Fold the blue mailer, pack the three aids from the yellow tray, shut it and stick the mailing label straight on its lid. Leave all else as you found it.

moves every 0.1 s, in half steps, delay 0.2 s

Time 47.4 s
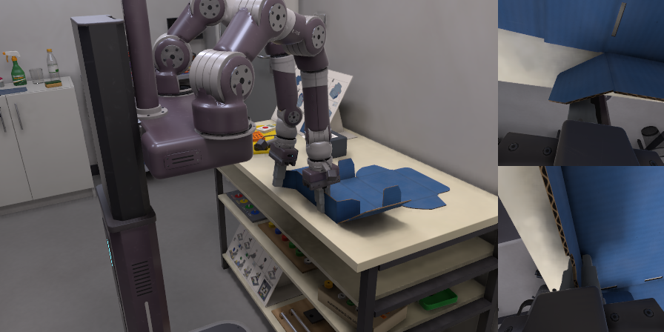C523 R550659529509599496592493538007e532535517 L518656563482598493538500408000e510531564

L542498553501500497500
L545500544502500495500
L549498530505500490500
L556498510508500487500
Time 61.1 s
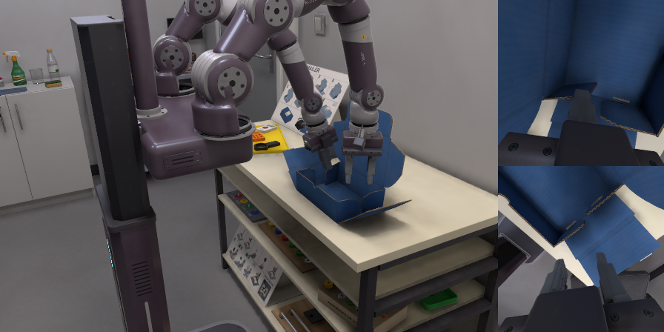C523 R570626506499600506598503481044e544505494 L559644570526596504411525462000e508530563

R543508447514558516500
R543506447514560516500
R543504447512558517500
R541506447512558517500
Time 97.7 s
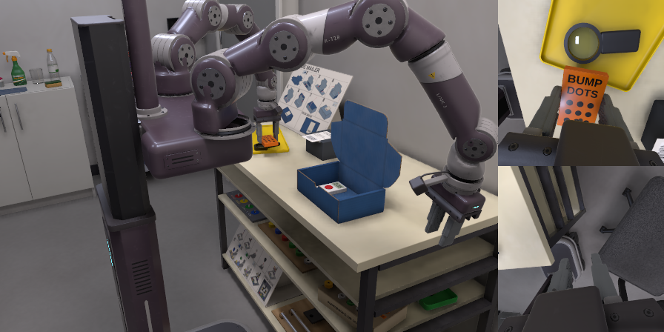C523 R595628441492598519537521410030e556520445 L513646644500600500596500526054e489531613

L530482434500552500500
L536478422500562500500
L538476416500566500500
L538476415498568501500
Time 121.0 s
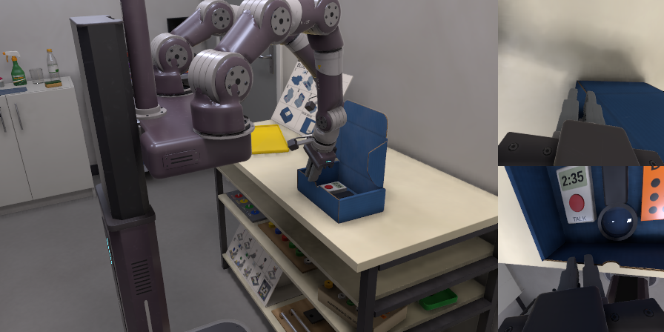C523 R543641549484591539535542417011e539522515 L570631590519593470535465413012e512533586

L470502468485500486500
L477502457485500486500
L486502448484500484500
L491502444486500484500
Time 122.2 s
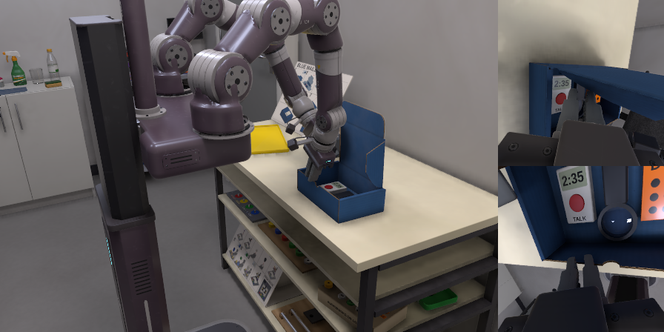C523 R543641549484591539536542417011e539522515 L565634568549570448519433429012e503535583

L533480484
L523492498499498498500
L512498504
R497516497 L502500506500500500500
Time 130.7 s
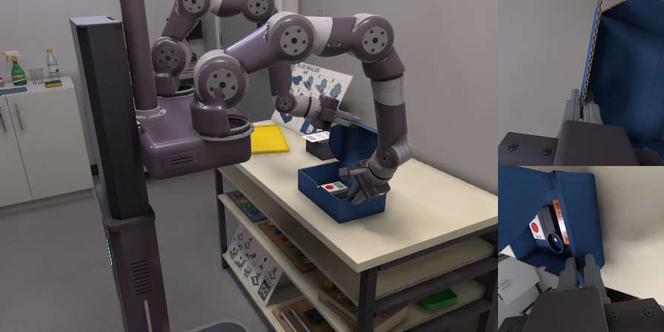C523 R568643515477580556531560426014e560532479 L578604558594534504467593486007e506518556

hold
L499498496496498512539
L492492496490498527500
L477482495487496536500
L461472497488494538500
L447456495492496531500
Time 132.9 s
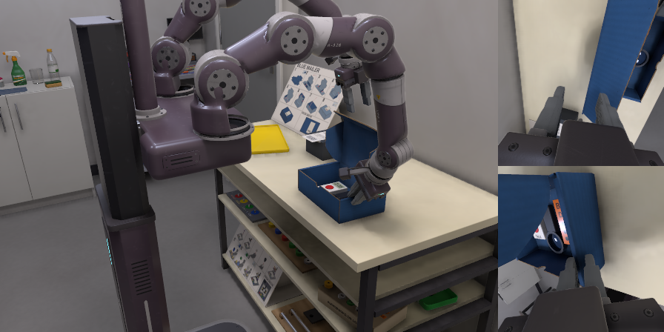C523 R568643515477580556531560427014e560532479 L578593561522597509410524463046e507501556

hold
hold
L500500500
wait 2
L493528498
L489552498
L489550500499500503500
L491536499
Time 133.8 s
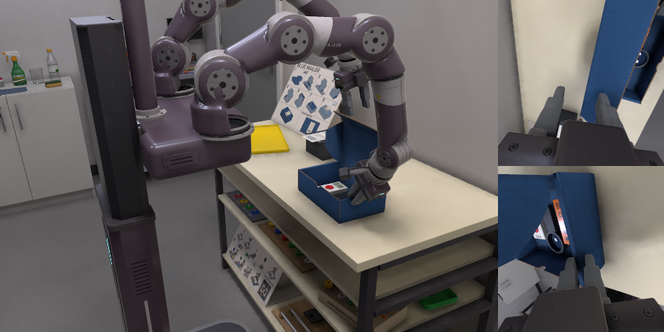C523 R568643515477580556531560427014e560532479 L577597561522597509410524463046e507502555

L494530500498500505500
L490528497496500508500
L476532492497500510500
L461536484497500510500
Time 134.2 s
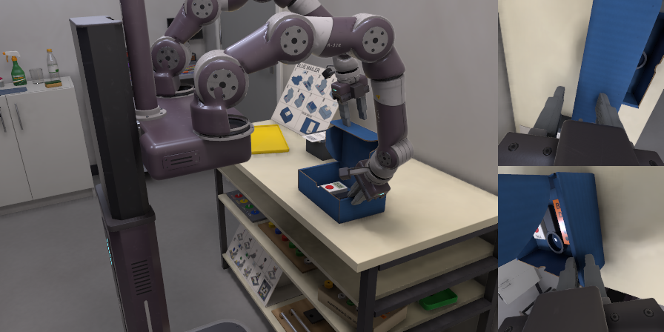C523 R568643515477580556531560427014e560532480 L576604560519598507410521463046e509506556

L446546479497500510500
L441552476497500510500
L448550480501500510500
L458544483507500513500
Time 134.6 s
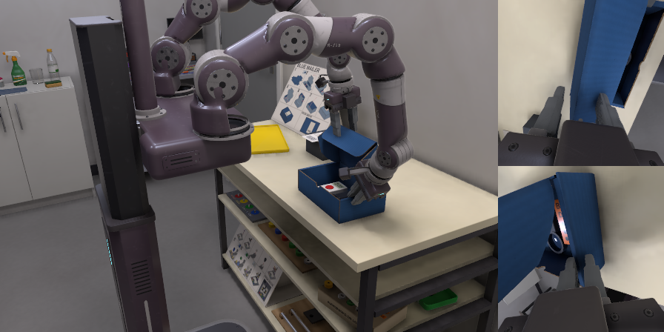C523 R568643515477580556531560427014e560532480 L567612557513599505409514462046e510507555

L465540485510500509500
L468540486511500502497
L473538488514498497509
R498514501 L475538490518498496500
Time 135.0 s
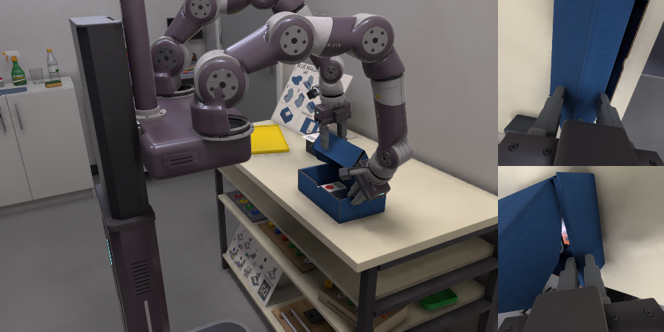C523 R568643515477580556531560427014e560532480 L558620553507599510408510462047e510510551

R499504498 L480536490521498493500
R502492493 L477542489521498493500
R515474476492500496500 L473546490516498497500
R532454459489502493500 L469548492511500500500
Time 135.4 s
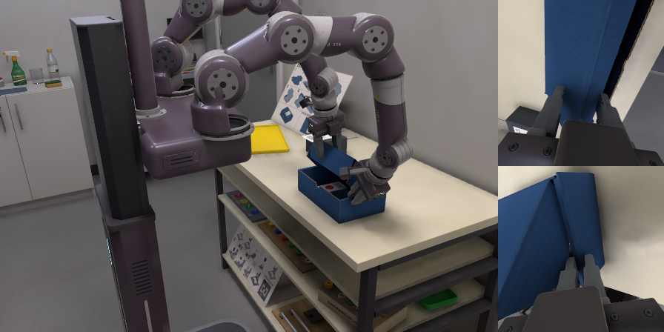C523 R568643515477580555531560426013e560532480 L555625552514596524410522462048e509512545

R556446455476502485500 L485530495506500498500
R580448461460502478500 L488522496501500497500
R587452471453500474500 L489520498501500496500
R581456478455502475500 L491518499
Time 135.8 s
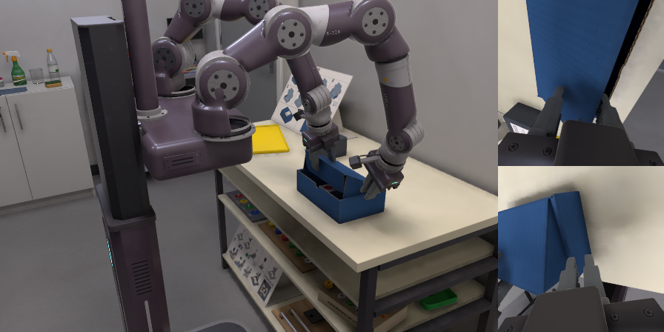C523 R577635507484588545534548419012e558523477 L552632550516594531411527463047e508518541

R551472488471502483500 L494512500
hold
R502498499
hold
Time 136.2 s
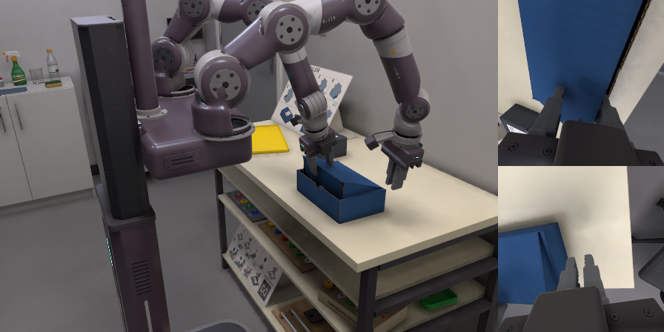C523 R591628503497598521538521410012e555514483 L551635550518593532412530463047e507521540

L494500502501502502528
L483504495499500504500
L471506491496496508500
L476508493497496510500
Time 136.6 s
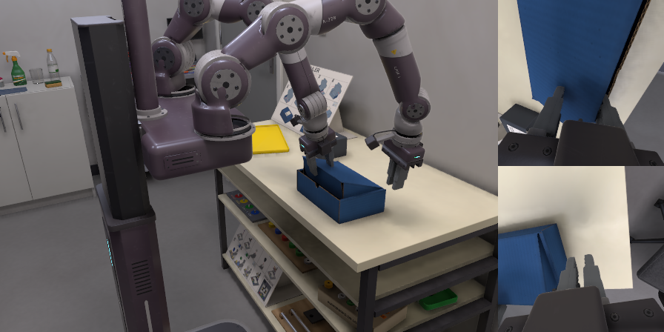C523 R591628503497598521538520410012e555514483 L550636550518593532412529464062e507521540

L484512497497498510500
L489518500496500508500
L491522499496500506500
L492524501
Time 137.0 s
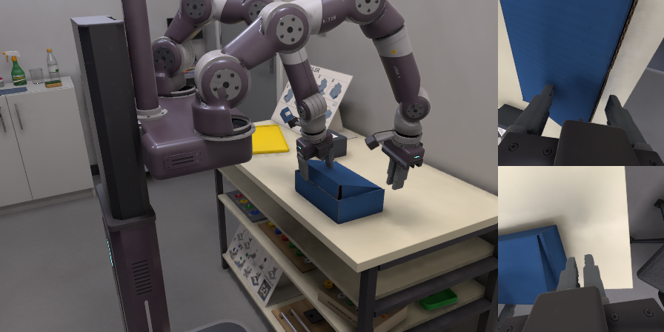C523 R591628503497598521538520410012e555514483 L547638548512595530411523461075e508521539

L494524500
L496520501
L496518501
L496514501
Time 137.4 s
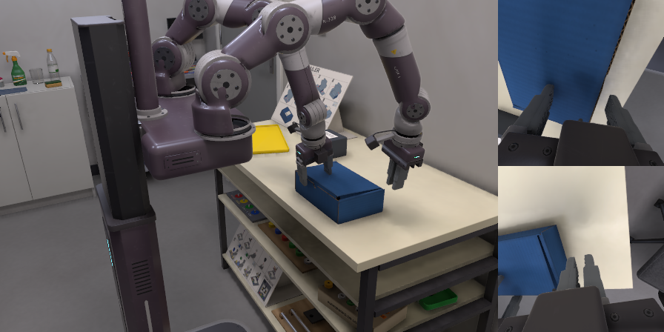C523 R591628503497598521538520410012e555514483 L546643548510595529411521461075e510525539

L498510501
hold
hold
L496496501
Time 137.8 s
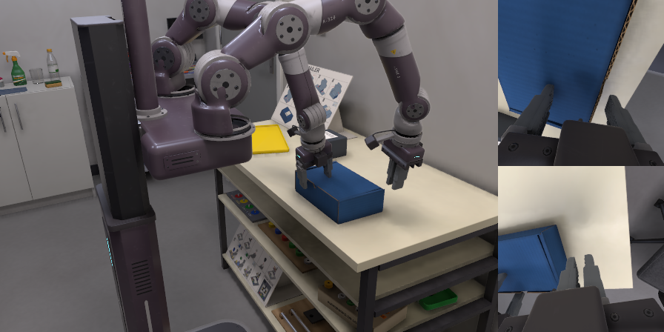C523 R591628503497598521538520410012e555514483 L546644548511595529411522461075e510527539

L496484501
L501470502
L501462502
L499474503
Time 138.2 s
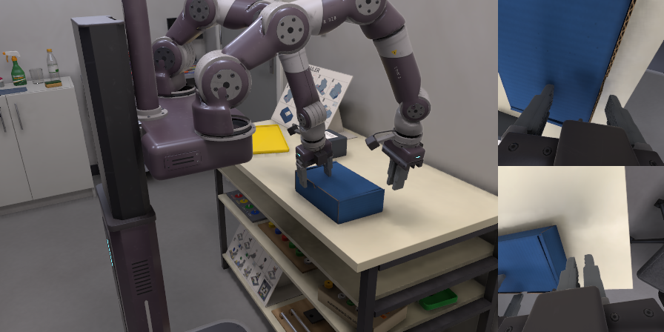C523 R591628503497598521538520410012e555514483 L546643548510595529411521461075e510526539

hold
hold
hold
L498498501
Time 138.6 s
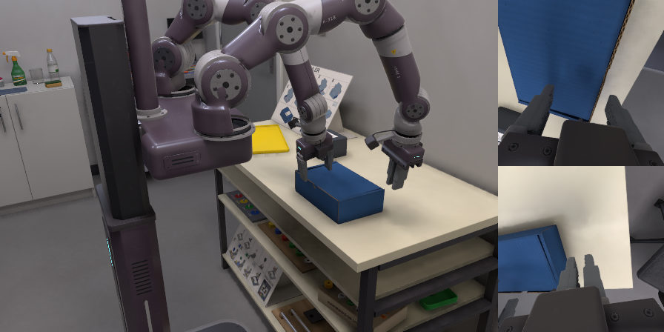C523 R591628503497598521538520410012e555514483 L546638548510595528410521461075e509522539

hold
L496496501
hold
L496498501
hold
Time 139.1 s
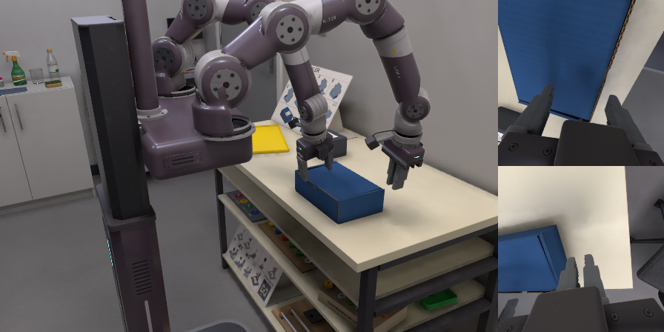C523 R591628503497598521538520410012e555514483 L546638548510595528410521461075e509522539

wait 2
Re502502499 L498498501e488508502
Re504502499 Le479514505
Re504502501 Le474518505
Re504500501 Le475518507
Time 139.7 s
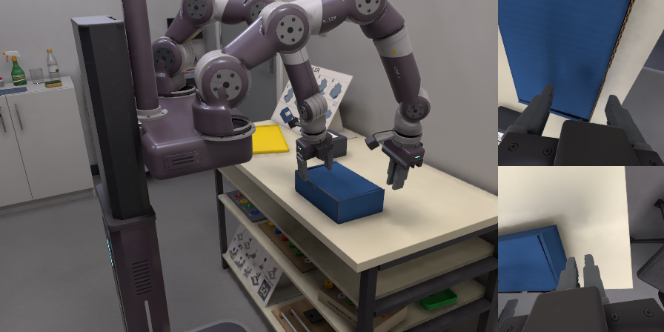C523 R591628503497598521538520410012e555514483 L546638548510595528410521461075e508522540

Re504500501 L499494504498500501460e477512512
Re503500501 L503482516482502502460e491484535
L509468533466504501469
L512458559464504494500
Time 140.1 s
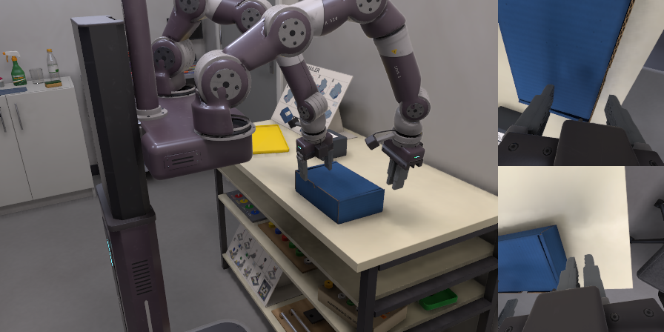C523 R591628503497598521538520410012e556513483 L546638548509596528410520460061e503525541

L510460581471504483500
Re502502499 L498474598487504469500e467472575
L492492603504502456500
Re501502502 L487500600518500454500e469504549
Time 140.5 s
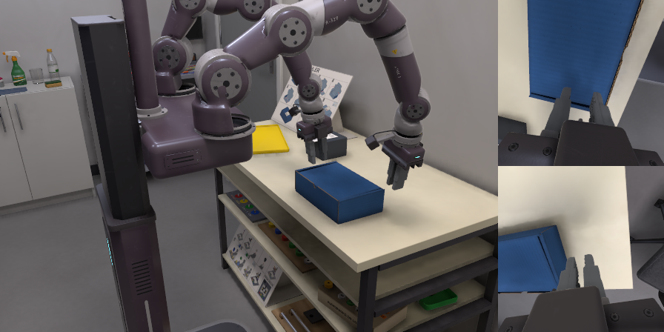C523 R591628503497598521538520410012e556513483 L549631559514599504410515459030e502515556

L486502598523498456500
L487506608529496456500
L488512604535496454500
L488514606539494454500
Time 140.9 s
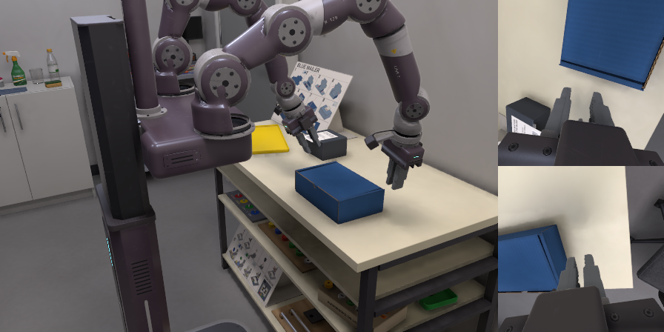C523 R591628503497598521538520410012e556513483 L547630581544589512419545462030e495515567

L488516606543492453500
L488518600535498449500
L486522594526508446500
L488526585516520443500
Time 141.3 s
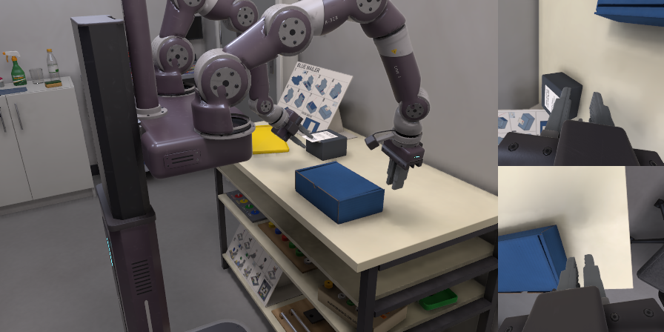C523 R591628503497598521538520410012e556513483 L545633604569564535441577475030e492529578

L489528576509528446500
L488526562504528452500
L489520546503524461500
L492514524502516476500
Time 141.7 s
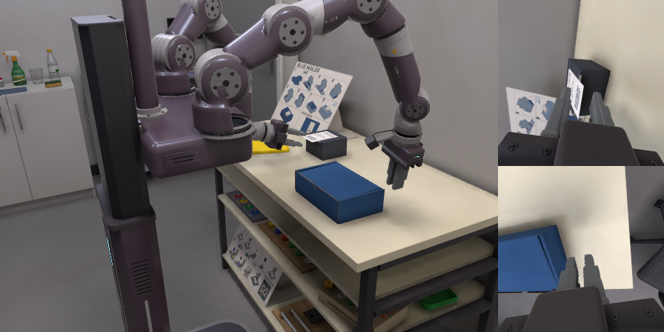C523 R591628503497598521538520410012e556513483 L544638624590528533473596492030e482554596

hold
hold
hold
hold
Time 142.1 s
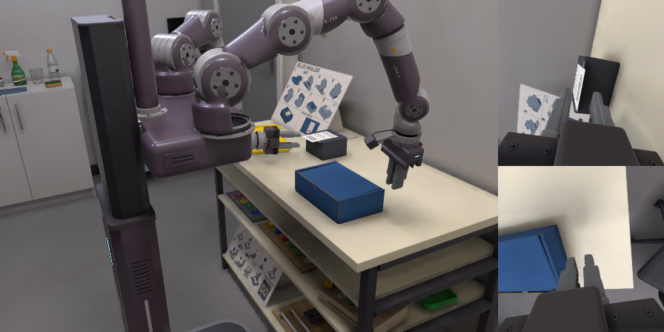C523 R591628503497598521538520410012e556513483 L542641631597510522491599496030e475569603

hold
hold
L501500496
hold
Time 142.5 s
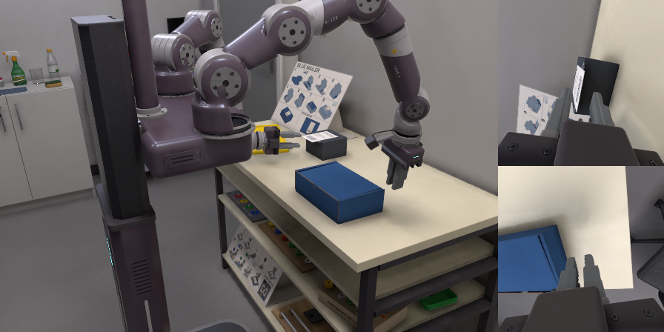C523 R591628503497598521538520410012e556513483 L542641631597510522490599496030e475569603

hold
hold
L511498507
L524500515
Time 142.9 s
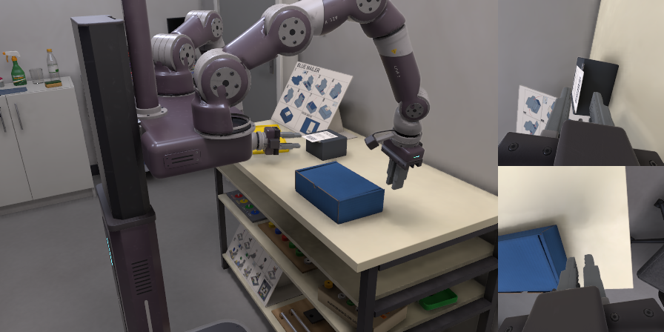C523 R591628503497598521538520410012e556513483 L543641630597510522490599495030e476569602

L531502517
L529500517
L529500517
L527500516
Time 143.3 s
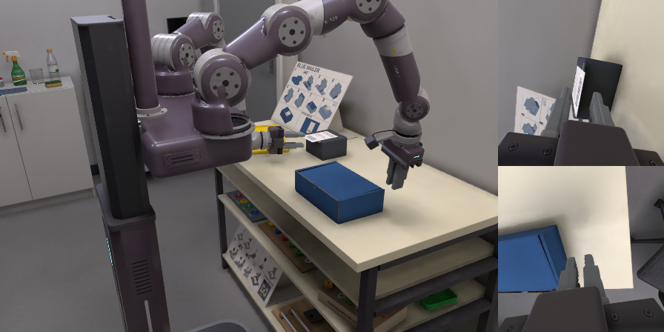C523 R591628503497598521538520410012e556513483 L547642633597510522491599495030e478571603

L516500509
hold
hold
hold
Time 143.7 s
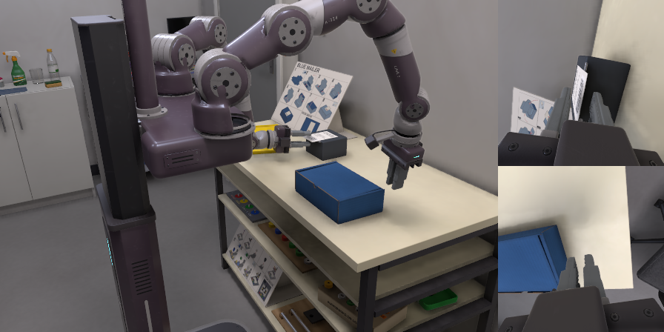C523 R591628503497598521538520410012e556513483 L553642636597510522491599495030e480573603

hold
hold
L498496501
hold
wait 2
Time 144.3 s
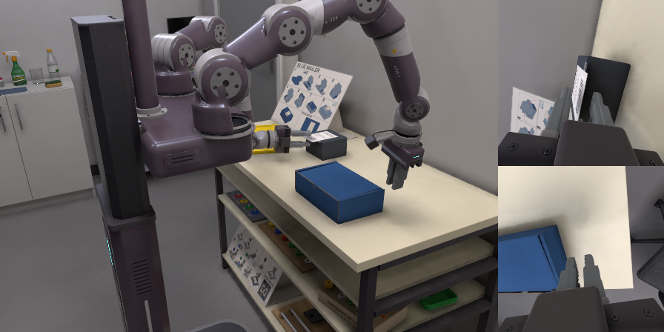C523 R591628503497598521538520410012e556513483 L553642636597510522491599495030e480573603

Le504498505
Le511496519
Re502502499 Le518492526
Re503502501 Le521490531
Re503502501 Le518492528
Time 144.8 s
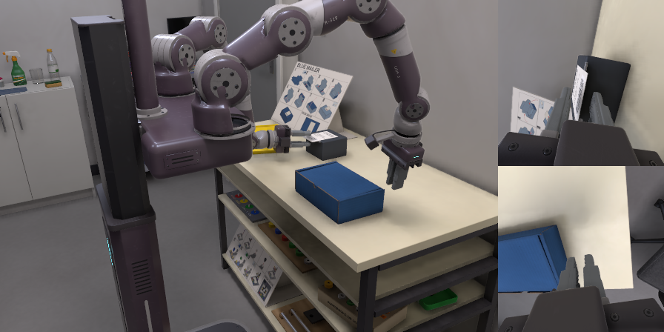C523 R591628503497598521538520410012e556513483 L553642636597510522490599495030e481572604

L497496499500500500470e514494521
Le507498514
hold
hold
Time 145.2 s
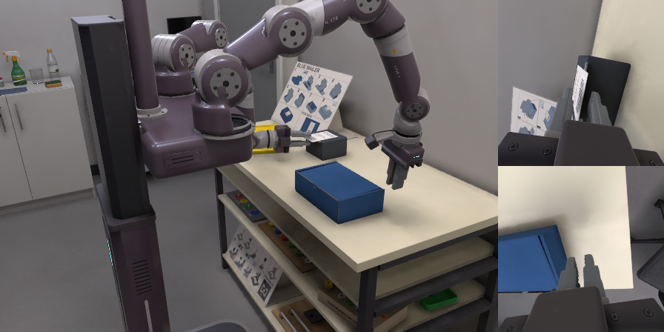C523 R591628503497598521538520410012e556513483 L552642636597510522490599495009e485570609

L497498499
L490490495
L479478488
L468460482
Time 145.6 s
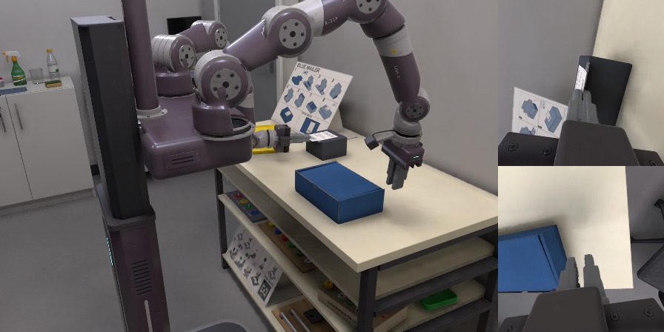C523 R591628503497598521538520410012e556513483 L552641636597510522491599496000e485570610

L464450470
L472458440501502497500
L485474410502502495500
L498488391502502493500
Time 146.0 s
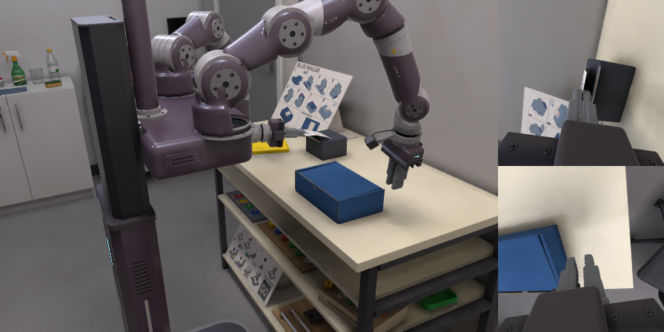C523 R591628503497598521538520410012e555513483 L546634631597511523490599495000e483561611

L503494382
L504498380502500495500
L503498382502500495500
L501498381502502495500
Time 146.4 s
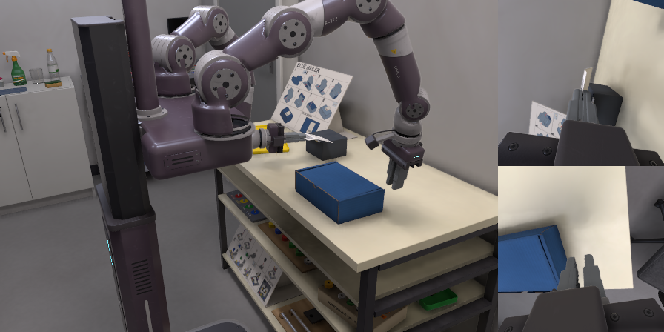C523 R591628503497598521538520410012e556513483 L545632609597508522493600496000e490559601

Re502502499 L502498380502502493500e560524388
L503500382e555524368
L503500382502500495500e539516353
Re502502499 L503498382502502495500e521514342
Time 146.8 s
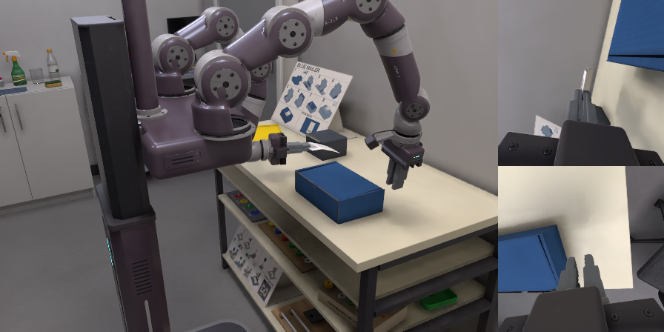C523 R591628503497598521538520410012e556513483 L546632584598504522496600498000e501563581

L505498382502502495500
L515500385503500497500
L523504392
L528504410
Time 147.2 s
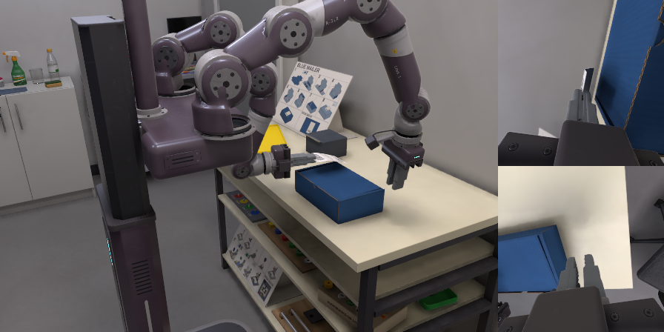C523 R591628503497598521538520410012e556513483 L547632559598501521499600499000e507565549

L525502434
L513502466
hold
L498498501
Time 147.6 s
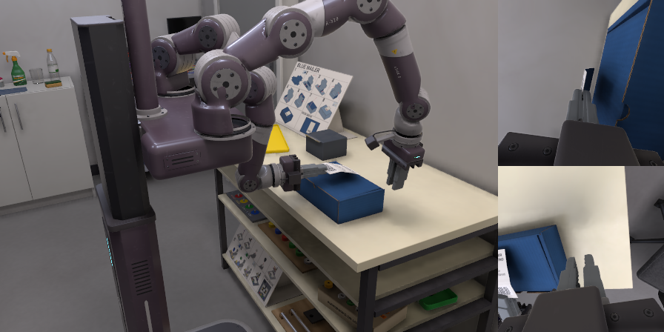C523 R591628503497598521538520410012e556513484 L553633542598500522500600500000e503565527

hold
hold
hold
hold
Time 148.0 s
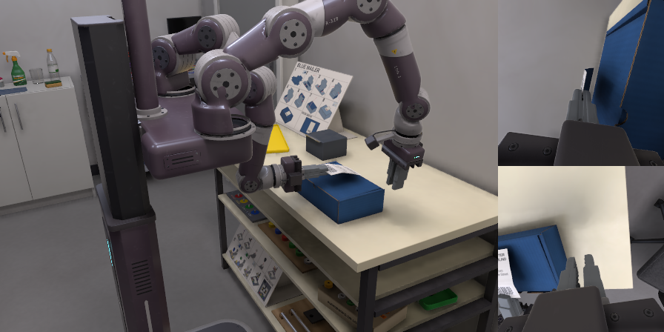C523 R591628503497598521538520410012e556513484 L553633542598500521500600500000e502565526

L497500503
hold
hold
hold
hold
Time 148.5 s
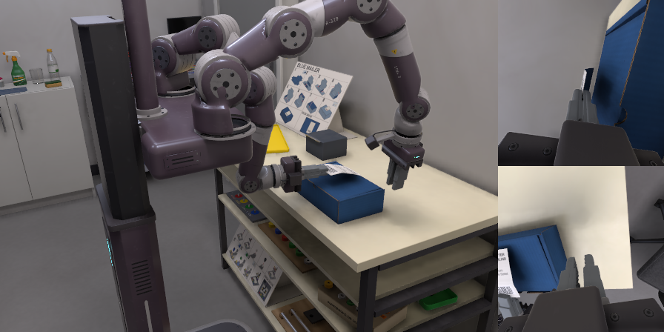C523 R591628503497598521538520410012e556513483 L553633542598500521500600500000e502565526

Le510504499
R498498501500500500488 Le518504496
R491498518 L496502501e513504495
R481502543 L496510499499500503500
R469504568500498500500 L493516498498500505500
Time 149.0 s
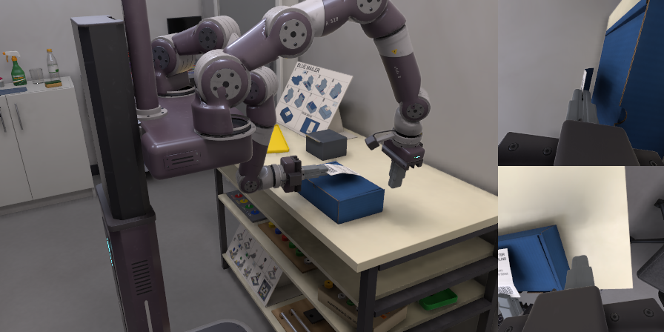C523 R591628503497598521537521410000e556513483 L553633542598500521500600500000e503565526

R462506590 L493518498496500508500
R456508603500498500500 L493520498496500508500
R454510605500498500500 L493520498496500508500
R454510605500496500500 L495512498498502505500
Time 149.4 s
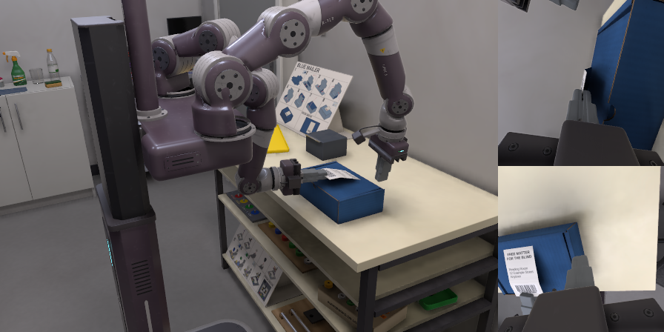C523 R585630519497598521538520410000e553514492 L552637541598505521495600498000e504567524

R457508606
R459512599502498499500 L498500501
R464520589
R473532562
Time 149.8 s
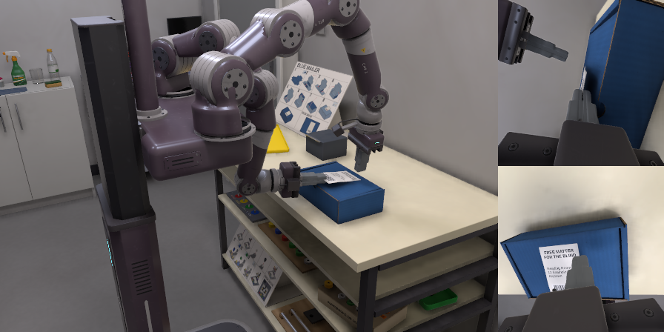C523 R576632541496598520540520411000e547517507 L551639541598508520492600497000e503567524

R487540530
R496540508
R498532501
R497518499
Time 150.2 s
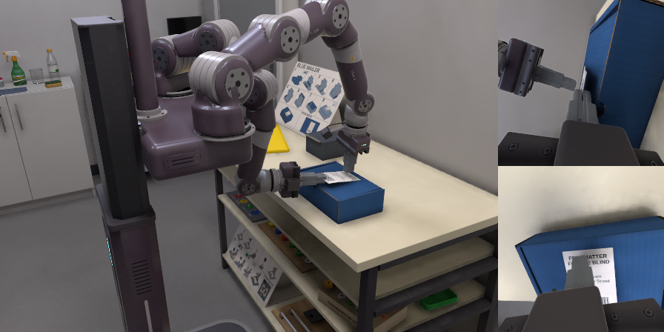C523 R572639552496598520540520411000e544524516 L551639541598508520492600497000e503567524

hold
hold
L498496501500500500512
L498492501
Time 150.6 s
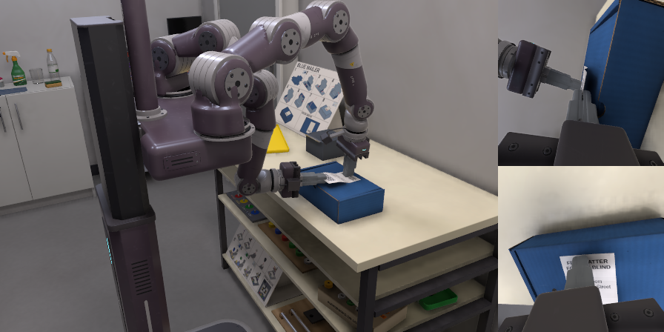C523 R572642552497598521540521411000e545527517 L551639541598508520492600497000e504567524

hold
L494498502
L483498512
L469496528
